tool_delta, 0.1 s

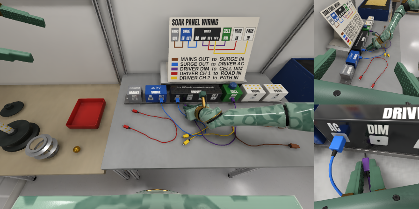R 162 547 408, -28 63 72, 93 -2 38, 12. L -287 132 299, 89 39 23, 16 22 -96, 110. Base. Head 0 52. Camera 564, 0 79 62, 100 0 0

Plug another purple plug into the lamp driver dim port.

R513500488500500500489 L500500500 B500500500
